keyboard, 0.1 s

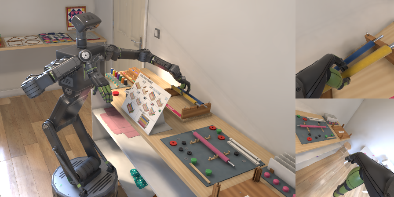R -199 686 1397, 0 100 0, 81 0 -58, 96, tips 15 -12 123, 21 106 124, 4 106 125, -13 107 122, -28 104 102. L 330 935 2021, 0 100 0, -88 -1 -48, 23, tips 14 -27 125, 23 -64 125, 6 -65 125, -10 -43 56, -22 -42 51. Base. Camera 1857, 3 44 90, 100 -6 0

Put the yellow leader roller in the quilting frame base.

L> f2 x15
